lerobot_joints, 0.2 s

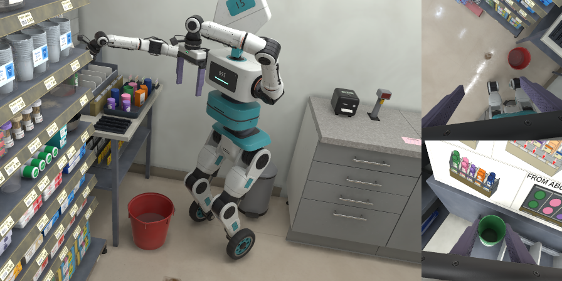R joints 92 60 -80 53 -111 63 -157, 654 -638 204, 55 -30 -78, -48 -88 0, 55. L joints 143 20 -114 79 -42 98 -128, 428 107 381, 0 0 -100, 0 -100 0, 128. Torso joints 325. Base. Camera 1307 1252 952, -59 -64 -49, -78 62 12
{"right_j1.pos": 91.8, "right_j2.pos": 60.2, "right_j3.pos": -80.1, "right_j4.pos": 52.8, "right_j5.pos": -110.6, "right_j6.pos": 63.4, "right_j7.pos": -156.8, "right_grip.pos": 43, "left_j1.pos": 142.9, "left_j2.pos": 20.2, "left_j3.pos": -113.9, "left_j4.pos": 79.3, "left_j5.pos": -42.0, "left_j6.pos": 98.3, "left_j7.pos": -128.0, "left_grip.pos": 100, "t1.pos": 324.5, "forward.pos": 0.0, "left.pos": 0.0, "turn_left.pos": 0.0}

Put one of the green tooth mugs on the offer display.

{"right_j1.pos": 89.4, "right_j2.pos": 60.9, "right_j3.pos": -80.4, "right_j4.pos": 53.8, "right_j5.pos": -110.6, "right_j6.pos": 61.0, "right_j7.pos": -155.6, "right_grip.pos": 39, "left_j1.pos": 142.9, "left_j2.pos": 20.2, "left_j3.pos": -113.9, "left_j4.pos": 79.4, "left_j5.pos": -42.0, "left_j6.pos": 98.3, "left_j7.pos": -127.9, "left_grip.pos": 100, "t1.pos": 324.6, "forward.pos": 0.0, "left.pos": 0.0, "turn_left.pos": 0.0}
